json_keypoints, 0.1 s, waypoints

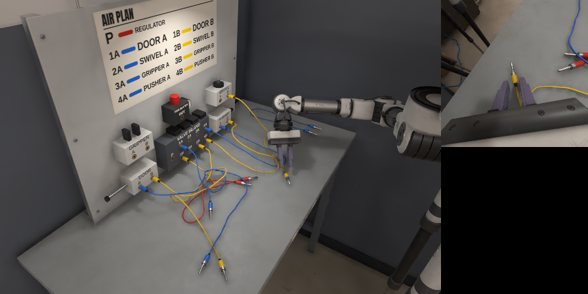R 602 -67 874, -41 50 -76, 76 64 1, 22. Base. Camera 288 804 1576, 47 -67 -57, -82 -57 0
{"arm": {"points": [651.7, -126.7, 965.8, 585.9, -80.7, 874.2, 618.2, -53.5, 874.4]}, "base": [0.0, 0.0, 0.000]}

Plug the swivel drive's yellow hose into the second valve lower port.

{"arm": {"points": [637.0, -112.9, 938.0, 571.8, -66.6, 846.0, 604.3, -39.7, 846.2]}, "base": [-0.1, 0.2, -0.001]}
